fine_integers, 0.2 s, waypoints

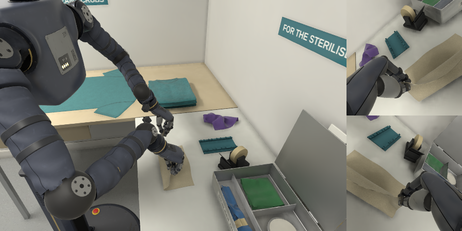R 438 -39 954, -12 5 -99, 95 31 -10, 0, tips 14 42 126, 21 54 127, 4 52 126, -13 47 122, -28 49 109. L 392 164 954, -8 -10 -99, -99 -14 10, 0, tips 14 -41 125, 22 -52 126, 4 -50 126, -13 -47 121, -27 -49 109. Base. Camera 496 -663 1611, -6 83 -56, 100 6 -1
43774,-3935,95361,-17751,-24320,435,0,1378,4200,12570,2099,5438,12663,386,5215,12593,-1250,4684,12203,-2768,4915,10930,39198,16441,95448,22794,-19676,35,0,1447,-4069,12498,2183,-5225,12616,436,-5049,12585,-1285,-4749,12121,-2710,-4916,10950,0,0,0

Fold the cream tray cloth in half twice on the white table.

44842,-3704,94655,-17757,-24058,932,0,1546,5686,12114,2006,4395,12288,460,4868,12478,-1250,4679,12204,-2767,4910,10930,40253,16684,94744,22639,-19332,-389,0,1559,-5287,12077,2086,-4483,12332,460,-4668,12403,-1283,-4733,12113,-2700,-4915,10950,10,-1,0
